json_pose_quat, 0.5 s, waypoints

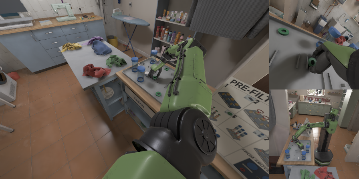R 359 -610 19, 0 0 -100, 51 86 0, 32, tips 15 23 124, 23 70 125, 6 70 125, -10 40 60. Base. Head -49 48. Camera 102 -59 514, 44 -50 -75, -75 -66 0
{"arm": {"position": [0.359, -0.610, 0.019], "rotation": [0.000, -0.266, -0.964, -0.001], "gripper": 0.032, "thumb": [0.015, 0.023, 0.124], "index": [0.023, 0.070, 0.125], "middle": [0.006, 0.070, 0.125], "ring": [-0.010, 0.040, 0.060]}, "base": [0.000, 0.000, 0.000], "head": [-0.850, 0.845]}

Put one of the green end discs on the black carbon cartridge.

{"arm": {"position": [0.368, -0.612, 0.067], "rotation": [-0.003, -0.225, -0.974, -0.013], "gripper": 0.017, "thumb": [0.016, 0.033, 0.122], "index": [0.023, 0.064, 0.124], "middle": [0.006, 0.066, 0.124], "ring": [-0.010, 0.042, 0.056]}, "head": [-0.849, 0.845]}
